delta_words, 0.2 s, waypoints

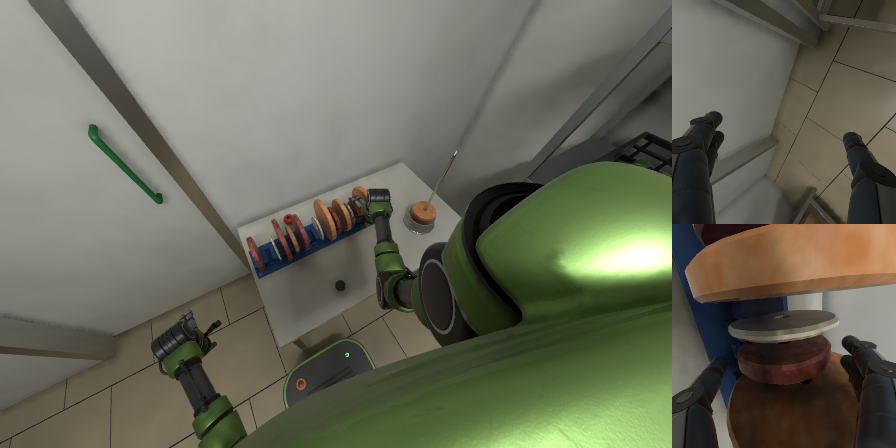R 101 835 635, -34 71 62, -34 -71 62, 124, tips 0 -71 145, 12 70 147, -12 70 147. L -486 879 137, -45 78 44, 54 63 -56, 126, tips 0 75 145, 12 -74 147, -12 -74 147. Base. Head -29 56. Camera 921, 0 83 56, 100 0 0

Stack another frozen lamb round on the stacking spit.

R left 6 down 12 away 10 tipaway 0 close 1i500500500m500500500 L right 0 B500500500
